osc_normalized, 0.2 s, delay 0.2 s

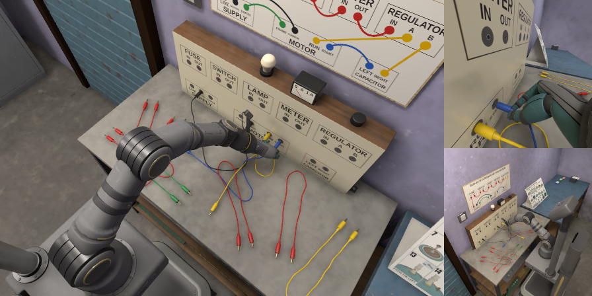R 643 -132 872, 62 -2 -78, -3 -100 0, 0, tips 13 31 105, 13 47 106, 5 37 62. Base. Camera 144 -317 1739, 39 32 -86, 63 -78 0

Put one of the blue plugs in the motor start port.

[0.040, 0.011, 0.006, 0.010, 0.008, -0.001, 1.00, 0.000, -0.004, 0.005, 0.002, 0.000, 0.000, 0.000, 0.000, -0.015, 0.000, 0.000, 0.000]
